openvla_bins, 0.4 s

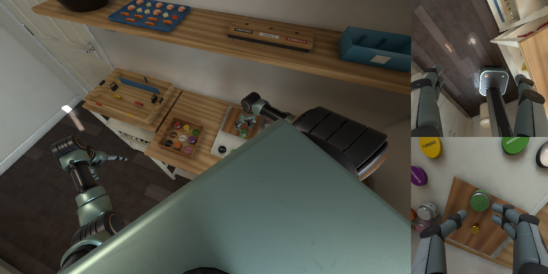R 246 -60 860, 12 46 88, -99 14 7, 43, tips 0 -31 146, 12 30 146, -12 29 147. L -479 151 690, 0 48 88, 82 -51 28, 126, tips 0 75 145, 12 -74 147, -12 -74 147. Base. Camera 1687, 0 -48 -88

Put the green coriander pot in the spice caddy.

133 141 142 128 128 128 125 128 127 128 128 129 128 128 129 128 128 128 128 128 128 128 255 128 128 128 128 128 128 128 128 128 128 128 128
